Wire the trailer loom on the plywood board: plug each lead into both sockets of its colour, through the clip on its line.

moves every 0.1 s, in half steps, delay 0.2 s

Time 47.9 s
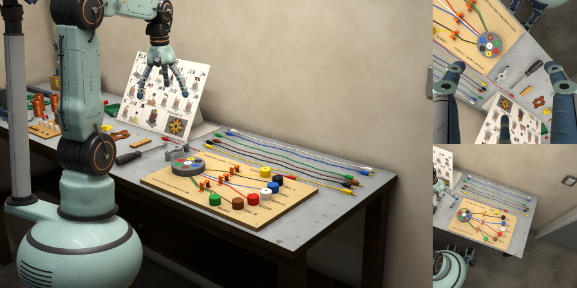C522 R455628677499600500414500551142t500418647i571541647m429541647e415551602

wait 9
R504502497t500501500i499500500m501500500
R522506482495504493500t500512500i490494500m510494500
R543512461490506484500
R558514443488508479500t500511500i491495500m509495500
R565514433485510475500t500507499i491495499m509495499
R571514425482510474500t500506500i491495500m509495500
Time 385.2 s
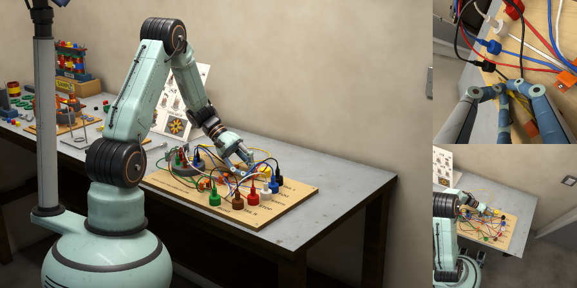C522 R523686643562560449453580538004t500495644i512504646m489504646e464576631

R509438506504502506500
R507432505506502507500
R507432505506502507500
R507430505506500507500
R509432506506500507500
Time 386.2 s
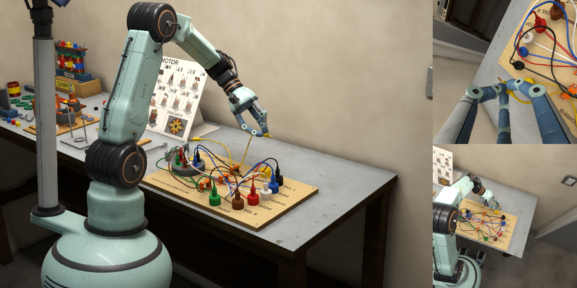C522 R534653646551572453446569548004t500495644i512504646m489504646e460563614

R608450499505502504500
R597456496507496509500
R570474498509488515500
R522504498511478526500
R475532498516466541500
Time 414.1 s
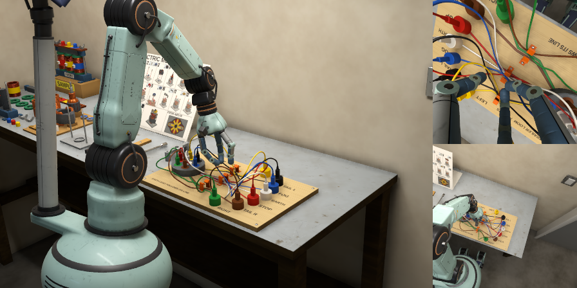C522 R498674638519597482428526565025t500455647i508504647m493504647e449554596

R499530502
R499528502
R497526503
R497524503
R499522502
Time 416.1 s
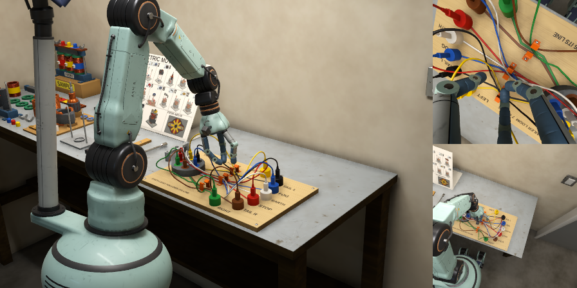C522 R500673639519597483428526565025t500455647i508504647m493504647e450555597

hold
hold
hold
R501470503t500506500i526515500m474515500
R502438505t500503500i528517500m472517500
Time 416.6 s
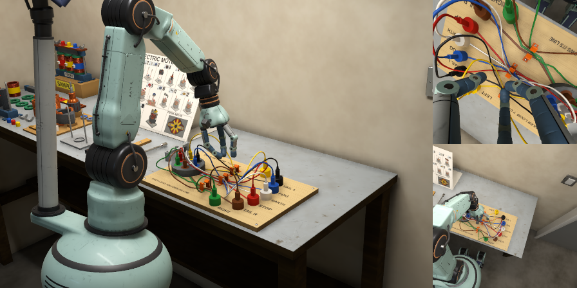C522 R500668639519597482428526565025t500455647i508504647m493504647e448554595

R506416511501500498500
R509406521
R511406531
R514418534i502501500m498501500
R512440529
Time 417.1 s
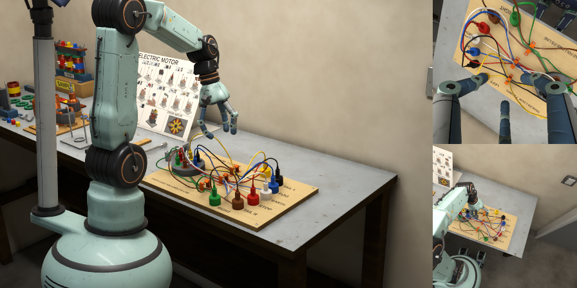C522 R501649642520597483429526565065t500459647i535520647m466520647e443552589

R510462519
R504482510
hold
hold
hold
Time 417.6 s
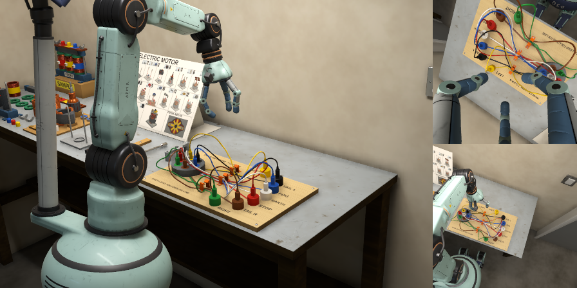C522 R504637648520597483428526565067t500459647i536521647m465521647e444552589

hold
hold
hold
hold
hold
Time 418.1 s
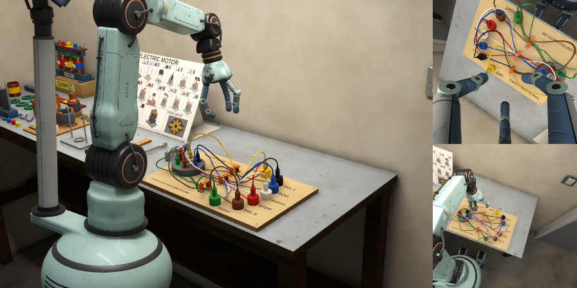C522 R504637648520597483428526565067t500459647i536521647m465521647e444552590

hold
hold
hold
hold
hold
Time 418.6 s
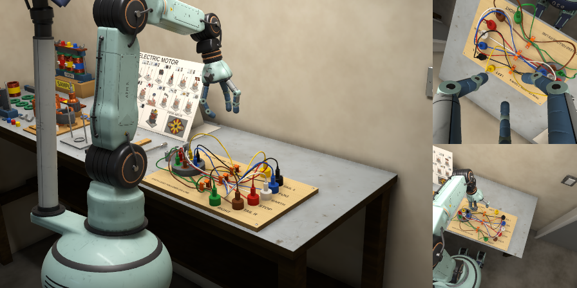C522 R504637648520597483429526565067t500459647i536521647m465521647e444552590

done
